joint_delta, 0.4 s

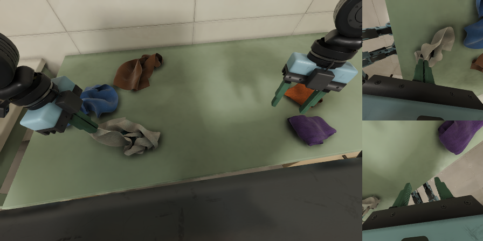R joints 140 70 -107 119 109 -93 78, 391 -330 965, -18 8 -98, -49 -87 2, 60. L joints 106 56 -70 126 97 -89 153, 405 192 947, -4 -25 -97, 99 -12 -1, 2. Torso joints 390. Base. Head -8 58. Camera 188 -9 1279, 52 -7 -85, -14 -99 0

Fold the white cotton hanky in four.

R504453493455576548638500 L522483540469567504491498 B500500500 E500500
